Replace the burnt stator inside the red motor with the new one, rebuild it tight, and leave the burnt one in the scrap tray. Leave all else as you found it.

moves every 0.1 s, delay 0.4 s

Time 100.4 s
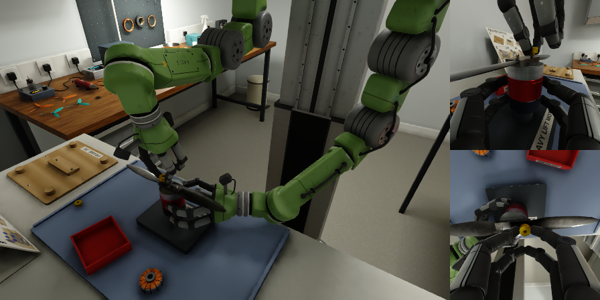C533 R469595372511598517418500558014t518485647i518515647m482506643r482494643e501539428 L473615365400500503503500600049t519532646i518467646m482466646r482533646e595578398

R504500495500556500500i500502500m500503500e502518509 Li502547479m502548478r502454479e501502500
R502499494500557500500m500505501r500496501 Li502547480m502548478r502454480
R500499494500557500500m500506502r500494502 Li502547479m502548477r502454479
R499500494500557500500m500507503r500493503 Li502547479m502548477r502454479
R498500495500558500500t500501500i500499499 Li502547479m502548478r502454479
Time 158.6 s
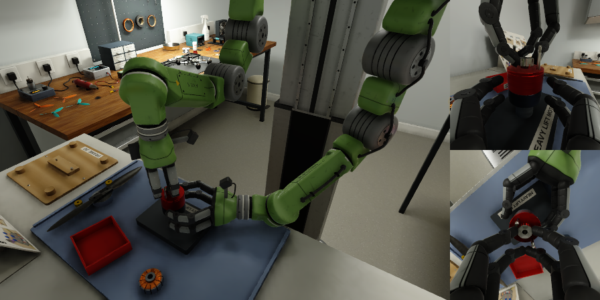C533 R468603363500600500551500414019t518483646i518518646m482506642r482494642e502562429 L473617365400500503503500600071t519544647i518456647m482456647r482544647e594579397

R510499501500440499500
R510499503500440499500
R509499504500440500500e505489508 Le499501500
R509499506499441500500
R507499508499441500500
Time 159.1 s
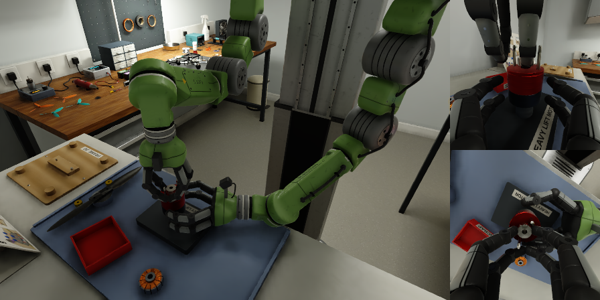C533 R472603361500600501600500508018t519483646i518517646m482506642r482495642e504557429 L473617365400500503503500600071t519544647i518456647m482456647r482544647e594579397

R505499509500440500500t499512495i500485494m500496498r500504498
R503499510500440500500t499513495i500482493m500494497r500506497
R501499510500440500500t499512495i500485494m500495498r500504498
R499499509500440500500t500510496i501487495m500497499r500503499
R498499509500440500500t500511496i501485495m500496499r500504499e501495505
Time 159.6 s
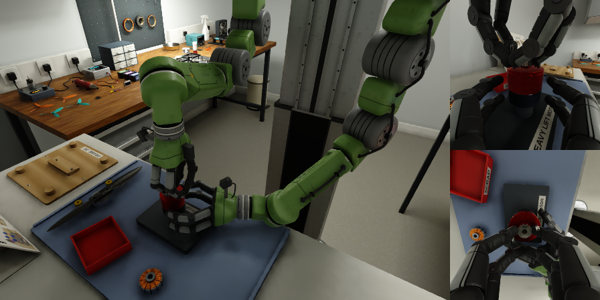C533 R476603364500600500537501593018t519483646i518517646m482506642r482495642e506553434 L473617365400500503503500600071t519544647i518456647m482456647r482544647e594580397

R496499508500440500500e500501503
R494499507500441500500e499501502
R493499505500443500500t499509497i501487495m500498499r500502499e498500500
R494499503500449501500
R497499502500469501500
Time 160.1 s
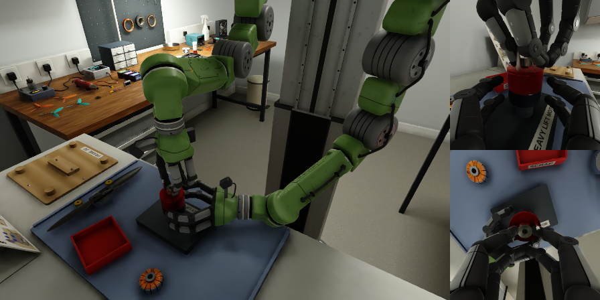C533 R475603369500600500433501574019t519483646i518518646m482507643r482494643e508549438 L473617365400500503503500600071t519544647i518456647m482456647r482544647e594580397

R499499501500489500500i501487496
Rt500510496i501486494m500497498r500503498
Rt500511495i501483493m500494497r500506497
Rt500509496i501486495m500495498r500505498
R501499501500501500500t500503499i500495499m500499500r500501500
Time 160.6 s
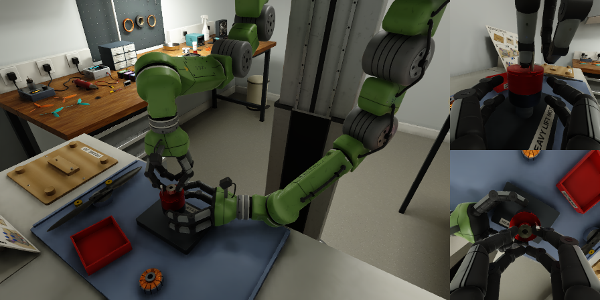C533 R472603370500600500400500504019t518483647i518518646m482507643r482494643e507548438 L473617365400500503503500600071t519544647i518456647m482456647r482544647e594580397

R502499501500504500500t500499500i500501500m500501500r500499500
R503499500500513500500t500499500i500502500m500502500r500498500
R505500500500525500500t500498500i500502500m500502500r500498500
R507500499500540500500t500498500i500502500m500503500r500497500
R508499497500552500500t500497500i500503500m500504501r500496501
R507499495500557501500
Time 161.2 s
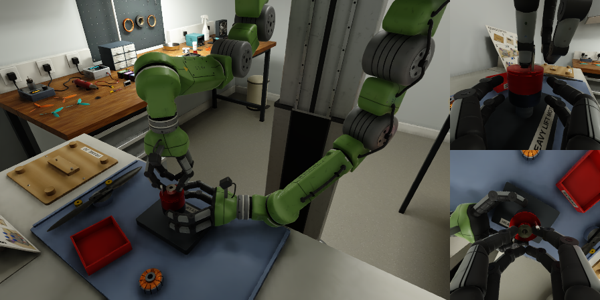C533 R472603370500600500400500508022t519481647i518519647m482507643r482493643e507548438 L473617365400500503503500600071t519544647i518456647m482456647r482544647e594580397

R507500493500558501500t500499500i500501500m500507502r500493502
R505500493500559500500i500499500m500508502r500492502
R503499492500559500500m500508502r500492502
R501499492500558500500r500494502
R499499492500558500500m500503501
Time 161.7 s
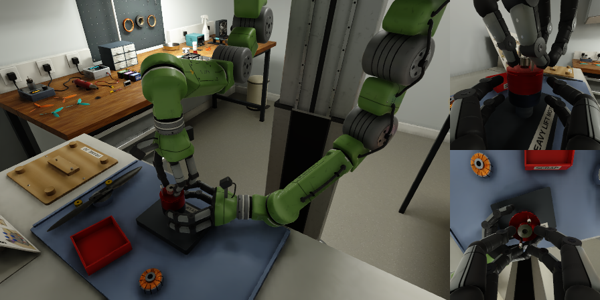C533 R475603369500600500432500573028t519478647i518522647m482511644r482489644e507552437 L473617365400500503503500600071t519544647i518456647m482456647r482544647e594580397

R497499493499558500500m500502501
R496499494500558500500r500499500
R494500495500559500500
R493500496500559500500
R492499498500558500500t500501500
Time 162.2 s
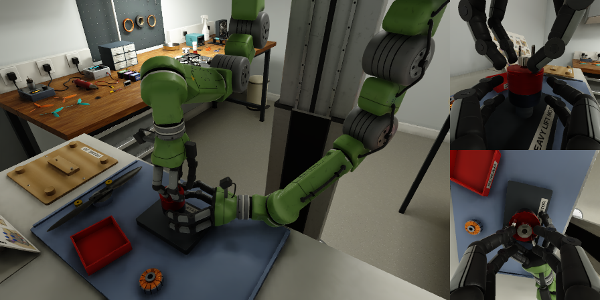C533 R475603364500600500543500590027t519478647i518522647m482520646r482479647e506557433 L473617365400500503503500600071t519544647i518456647m482456647r482544647e594580397

R492499500500558500500
R492499502500559500500
R493499504500558500500
R494500506500558500500e498502500
R495500507500558500500e499499502
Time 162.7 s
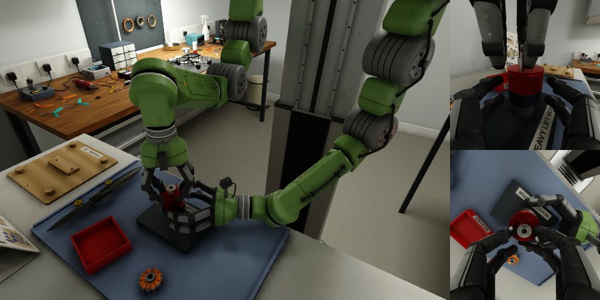C533 R472603361500600500600500504028t518478647i518522647m482521647r482479647e503561428 L473617365400500503503500600071t519544647i518456647m482456647r482544647e594580397

R496500509501559500500i500499499e500499503
R498499509500557500500e501498505 Le499501499
R500499508500546500500t500501499e502499505
R501499506500533500500e501501502
R501499503500518500500i500498500e501500500
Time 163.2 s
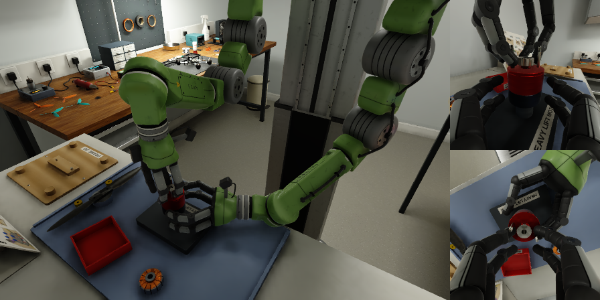C533 R468603363500600500550500413028t518478647i518522647m482521647r482479647e502563428 L473617365400500503503500600071t519544647i518456647m482456647r482544647e594579397

R501499501500507500500
Rt501501500
hold
Rt501502500i500497500m500497500r500503500
R501500501500499500500t500504500i500495500m500495500r500505500
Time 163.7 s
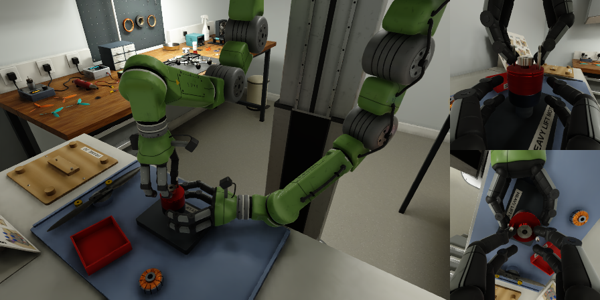C533 R467603366501600500489500401027t518479646i518522646m482521647r482479647e502563430 L473617365400500503503500600071t519544647i518456647m482456647r482544647e594580397

R501500501500497500500t500504500m500495500
R501499500500497501500t500505500i500495500m500495500r500505500
R500499500500497501500t500503500i500499500m500499500r500501500
R500500500500495500500t500506498i500490497m500492497r500508497
R501500499500491500500t500512495i500482492m500484493r500515493
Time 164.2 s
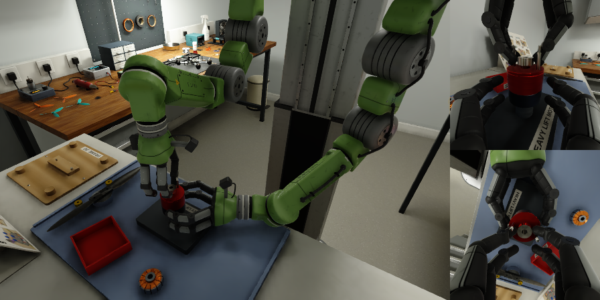C533 R467603366501600500490500401023t519480647i518520647m482518647r482482647e502563430 L473617365400500503503500600071t519544647i518456647m482456647r482544647e594579397

R501499497500479500500t500511495m500486494r500514494
R501499495500465500500t500506497i500490496m500497499r500503499
R503499494500452500500
R505499494500444500500t500508497i500489496m500499500r500501500
R507499494500441500500t500509497i500486495m500496498r500504498
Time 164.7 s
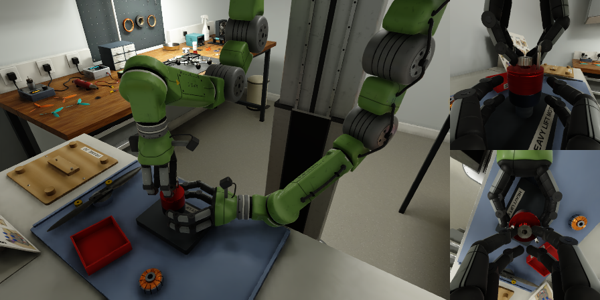C533 R467603365500600500503500400019t519482646i518517646m482506643r482493643e502563430 L473617365400500503503500600071t519544647i518456647m482456647r482544647e594579397

R508499495500441500500t500511496i500484494m500494497r500506497
R509499497499440500500t500512495i500482493m500492496r500508496
R510499499499440500500t500514495i500480492m500490496r500509496e504489503 Le499501500
R510499501500440500500t500515494i500478490m500489494r500511495
R510499503500440500500
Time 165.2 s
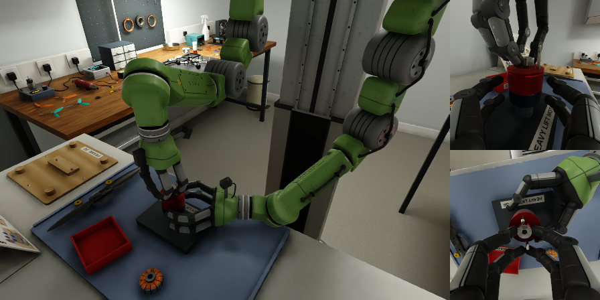C533 R469603362500600501583501445019t519482646i518517646m482506643r482493643e502559429 L473617365400500503503500600071t519544647i518456647m482456647r482544647e594579397

R509499505500440500500
R508499506500440500500
R506498508500441500500
R505498509500440500500
R503499509500440500500
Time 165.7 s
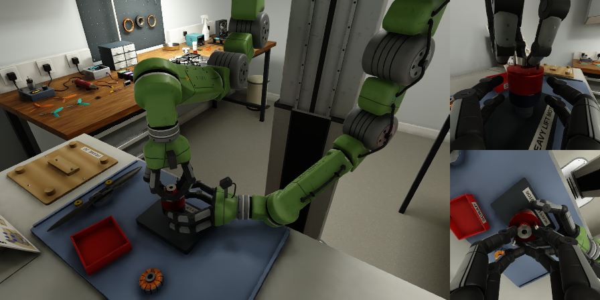C533 R473603362500600500591500541018t519482646i518517646m482505642r482494642e505554431 L473617365400500503503500600071t519544647i518456647m482456647r482544647e594580397

R501499510500440500500
R499499509500440500500
R497499509500440500500e501498505
R495498508500440500500e500501504
R494499506500441500500e499501502
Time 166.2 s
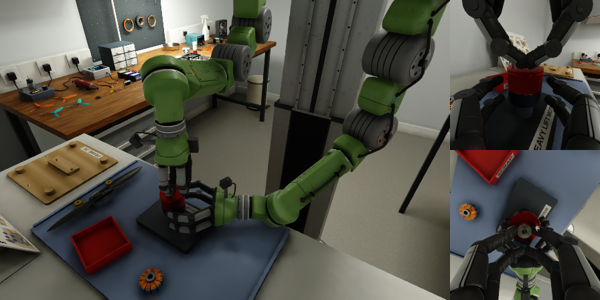C533 R476603366500600500493500600018t519482646i518517646m482505642r482494642e507550435 L473617365400500503503500600071t519544647i518456647m482456647r482544647e594580397

R494499504500443500500e499498500
R494498503500449500500e498497499
R497499502500469500500t499515494i501478491e499499499
R500499501i501478491
R501498501500498501500i501478491
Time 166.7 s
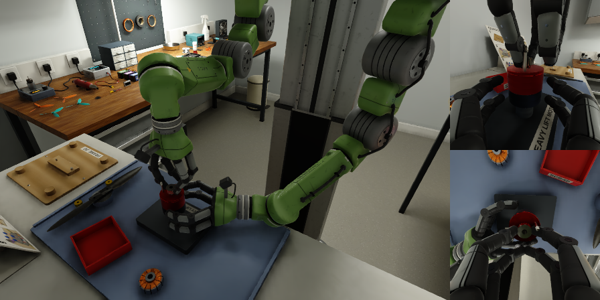C533 R473603370500600500408500539018t519483646i518517646m482505642r482494642e507549438 L473617365400500503503500600071t519544647i518456647m482456647r482544647e594580397

Ri502478491
R501499501t499511495i501483493m500492496r500508496
R501499501499501500500t500504499i500494498m500497499r500503499
R502499501499504500500t500499500i500501500m500501500r500499500
R503499500500514500500t500499500i500501500m500501500r500499500
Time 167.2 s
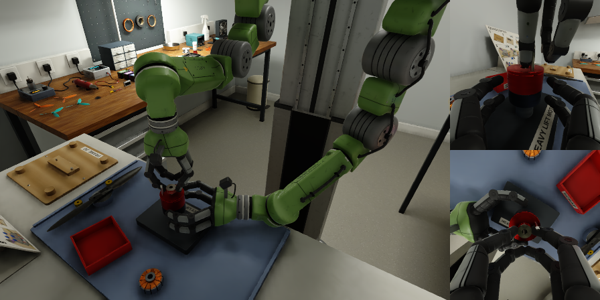C533 R471603370500600500400500502018t519483646i518517646m482505642r482494642e507548438 L473617365400500503503500600071t519544647i518456647m482456647r482544647e594580397

R505499500500526500500t500498500i500501500m500502500r500498500
R507499498500540500500t500498500i500502500m500502500r500498500
R508500497500552500500t500497500m500502500r500497500
R508500495500558500500t500499500i500502500r500498500
R507499494500560500500i500501500m500507502r500494502
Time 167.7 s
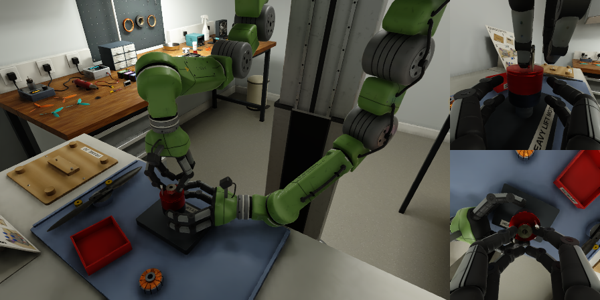C533 R472602370500600500401500517022t519481646i518519647m482507643r482492643e507549438 L473617365400500503503500600071t519544647i518456647m482456647r482544647e594580397

R504499493500559500500m500509503r500492503
R502499492500559500500m500510503r500491503
R501500491500559500500m500507502r500493502
R499500492500560500500
R497499493500560500500m500503501
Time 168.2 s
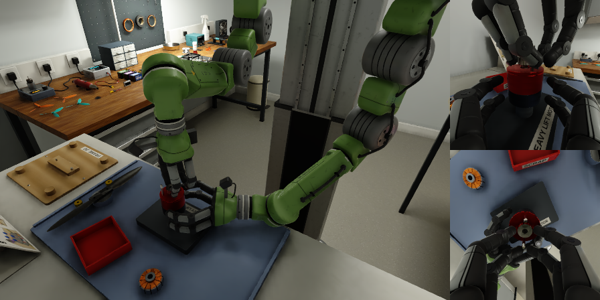C533 R475602368500600500451500587027t519478646i518522647m482510643r482489643e507553437 L473617365400500503503500600071t519544647i518456647m482456647r482544647e594580397

R495499494500559500500r500498500
R494499495500559501500m500501500
R493499497500559501500
R492499499500560500500
R492500500500560500500
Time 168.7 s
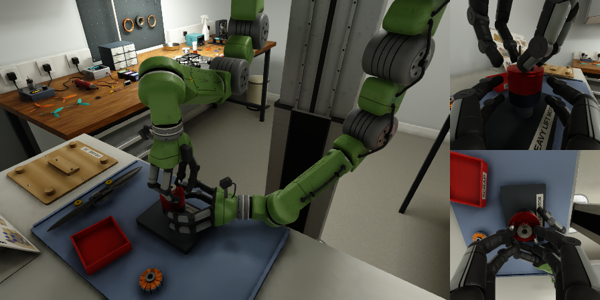C533 R475602363500600500565500576027t519479647i518522647m482521647r482480646e505558432 L473617365400500503503500600071t519544647i518456647m482456647r482544647e594580397

R492500502500559500500
R492499505500559500500e497503499
R494499507500559500500i500499499e498500502
R495499508500559501500e500500503
R497499509500560501500e500501504
